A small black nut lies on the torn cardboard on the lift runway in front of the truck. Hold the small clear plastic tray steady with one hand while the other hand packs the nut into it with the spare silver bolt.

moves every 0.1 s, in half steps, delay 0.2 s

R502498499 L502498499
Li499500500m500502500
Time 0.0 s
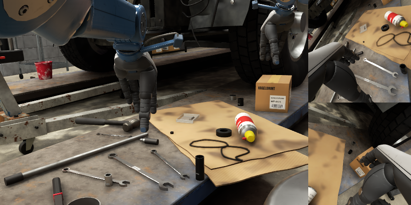C514 R612537555500600500508500600136t521485675i530648677m506649678r482650673l460647646e694488449 L491560447500600499491499400136t521515675i530352677m506351678r482350673l460353646e468483311

R499498498 Li497500500m500527498r500515502l500503502
L499496498i494500500m501563479r501559491l502532509
Li493500499m502577446r502584458l508576494
Lm503555439r503570425l510586454
Lm502522457r502531436l507553436
Lr501505466l501514450
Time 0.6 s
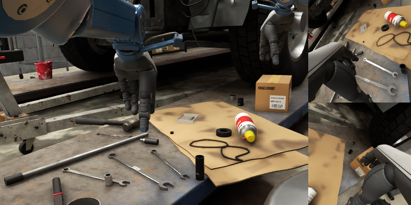C514 R612537555500600500508500600136t521485675i530648677m506649678r482650673l460647646e694488450 L491560447500600499491499400103t521516675i523354677m507428639r484428646l466413649e468483311

Lm500501491r501500491l500497481
Lm500500494r501500497l501500495
Ri499500500m500497500 Lr500500498l501500497
Ri497500500m500473498r500485502l500497502
Ri494500500m501438479r501441491l502469509
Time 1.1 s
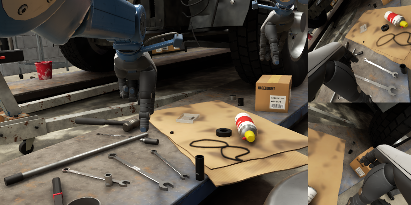C514 R612537555500600500508500600136t521485675i530648677m506649678r482650673l460647646e694488449 L491560447500600499491499400097t521516675i522357678m509438606r486443595l470445588e468483311

Ri493500499m502424446r502416458l509424494 Ll500500498
Rm503445439r503430425l510414454
Rm502477457r502469435l506446436
Rm501495484r501494470l501487452
Rm500499491r501500496l500502479
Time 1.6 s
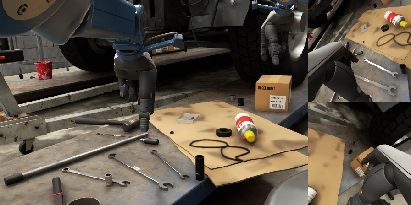C514 R612537555500600500508500600098t521484675i522644678m508564620r485557614l469557621e694488449 L491560447500600499491499400097t521516675i522357678m509438606r486443594l469445585e468483311

Rm500500494r501500497l501500495
R502502499r500501495l501499496 L502504499
R502516499r500500497l501500497e498518501 L502518499e501522504
R501534497r500500498e498536501 L500534500e499538503
R499546498e497546499 L500544500e499546503
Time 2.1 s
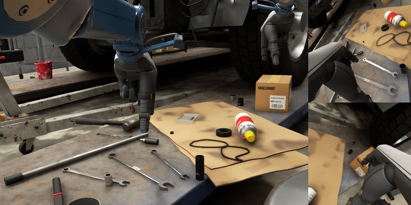C514 R612537555500600500508500600097t521484675i522643678m509562606r486557595l470554587e694488449 L491561447500600499491499400097t521516675i522357678m509438606r486443594l469445585e468483311

R500540500e498542501 L500540500e499542503
R502530499e499538503 L501532497e498540501
R502516499e499526503 L501516497e496526501
Re498508501
hold
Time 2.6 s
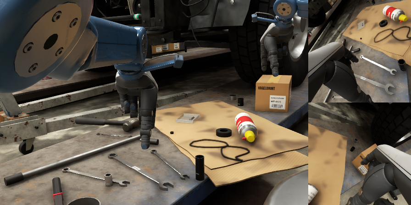C514 R612548555500600500508500600097t521484675i522643678m509562606r486557594l470555585e694498449 L491572447500600499491499400097t521516675i522357678m509438606r486443594l469445585e468494311

hold
hold
L506496517500502500500t500499500i500499500
L512494536500504500500t500496501i500501500
L519494557500506500500t500494501
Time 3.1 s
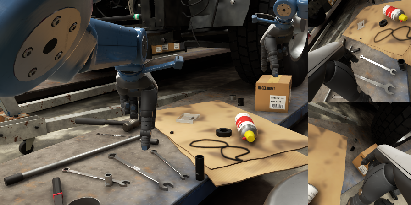C514 R612548555500600500508500600097t521484675i522643678m509562606r486557594l470555585e694499449 L491572448500600499491499400097t521516675i522357678m509438606r486443594l469445585e468495311

L524492572500508500500t500492502i500503501m500500499
L530488585501508497500t500497501i499500500m500500499
L533488592501510497500m501500500
L532488595501510497500m500500501
L532488597501510497500
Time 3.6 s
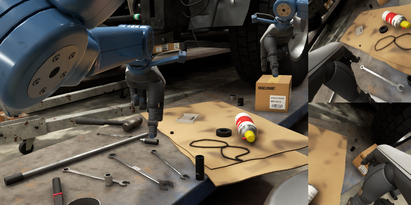C514 R612548555500600500508500600097t521484675i522643678m509562606r486557594l470555585e694499449 L497571466501600499484499401088t522508677i521359679m509438605r486443594l469445585e462502329

L535488598501510497500i500497499
L535486598503510497500e504528606
L534486596503510497500e513528601
L534488596503510497500
L533488599504510499500
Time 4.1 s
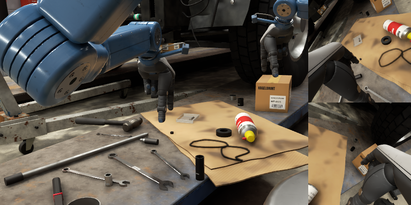C514 R612548555500600500508500600097t521484675i522643678m509562606r486557594l470555585e694499450 L506568493502600498474498403088t522509677i521362679m509438606r486443594l469445585e458509359

L534488596503510497500
L534488596503510497500
L534488596503510497500
L535488598503510497500
L536488596503510497500e551512595
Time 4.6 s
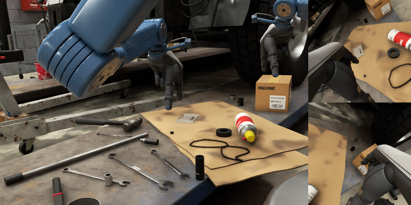C514 R612548555500600500508500600097t521484675i522643678m509562606r486557594l470555585e694499449 L514567520503600497465498406088t522509677i521363679m509438606r486443594l469445585e463513388

L534488590504508499500
L532490582504508499500
L528490571
L523492556
L517494539
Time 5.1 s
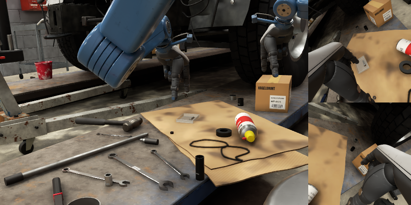C514 R612548555500600500508500600097t521484675i522643678m509562606r486557594l470555585e694499449 L522564544504600496457498410088t522509677i521363679m509438606r486443594l469445585e475513414

L513496525
L508498512
hold
hold
hold
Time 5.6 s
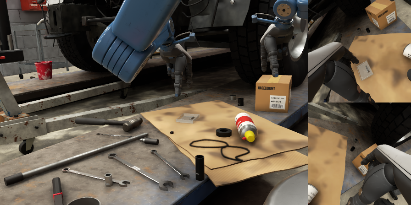C514 R612548555500600500508500600097t521484675i522643678m509562606r486557594l470555585e694499449 L525564553504600497457499410088t522509677i521363679m509438606r486443594l469445585e480513423

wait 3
L501494497
hold
L500496500
hold
L503498501
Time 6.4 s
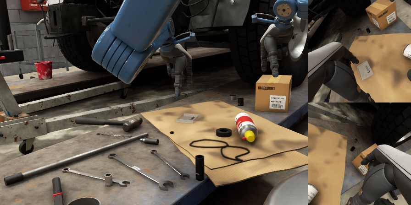C514 R612548555500600500508500600097t521484675i522643678m509562606r486557594l470555585e694499449 L526563552504600498457500410088t522509677i521363679m509438606r486443594l469445585e480513423

L506508511
L508522523
L511538539
L515550552
L519558563
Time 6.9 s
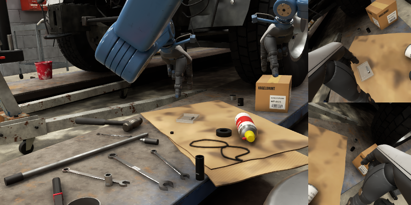C514 R612548555500600500508500600097t521484675i522643678m509562606r486557594l470555585e694499449 L526566555505600497457500410088t522509677i521363679m509438606r486443594l469445585e482513425

L522562566503502501500
L520562565
L518558559504500501500
L515552544
L510544530
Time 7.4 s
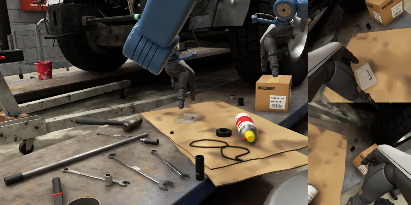C514 R612548555500600500508500600097t521484675i522643678m509562606r486557594l470555585e694499449 L530583572505600496456499410088t522509677i521363679m509438606r486443594l469445585e498511441

L506534517
L504524507
L501512497
hold
hold
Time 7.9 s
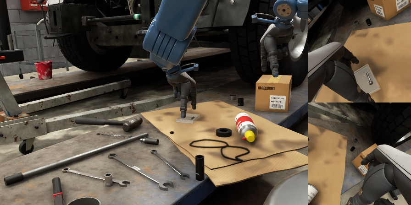C514 R612548555500600500508500600097t521484675i522643678m509562606r486557594l470555585e694499449 L533595579505600497456499410088t522509677i521363679m509438606r486443594l469445585e508507450

hold
L501514502
L501526504t500496500i500500499
L501524502t500493500i500503499
L499512503t500490499i500505498
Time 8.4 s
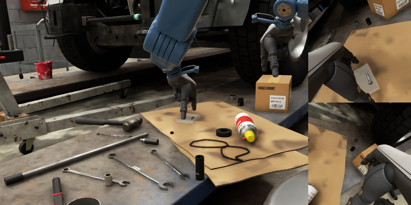C514 R612548555500600500508500600097t521484675i522643678m509562606r486557594l470555585e694499449 L533597580505600498456500410088t522509677i521363679m509438606r486443594l469445585e509508450

L502504499t499491499
Lt500491500i500504499
L501496497t500491500i500507500
Lt500495500i500506500
Lt500496500i500504500
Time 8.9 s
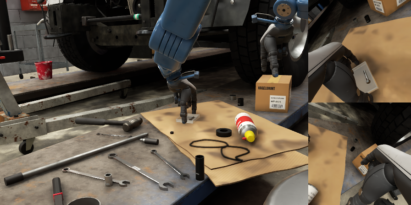C514 R612548555500600500508500600097t521484675i522643678m509562606r486557594l470555585e694499449 L533601580505600498456500410071t521496677i521369678m509438606r486443594l469445585e511507452

Lt500499500i500502500m500500499
Lt500496500i500503500m500500496r500499496l501499497
Lm500501495r500500496l501499496
Lt500495500i500505500m500500495r500500496
Lt500495500m500500495r500500496l501499496
Lm500500496r500499496
